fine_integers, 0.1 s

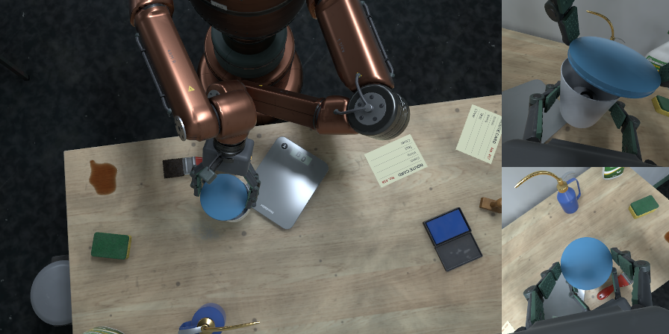R 595 377 197, 45 19 -87, 39 -92 0, 111. L 588 389 96, 68 56 -48, 63 -77 0, 97. Camera 643 500 1159, -14 -12 -98, -60 80 -1
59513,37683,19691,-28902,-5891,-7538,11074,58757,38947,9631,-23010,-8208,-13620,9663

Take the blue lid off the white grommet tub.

61704,35440,19635,-28856,-5932,-7491,9997,56776,43815,9564,-22858,-8441,-13517,9208
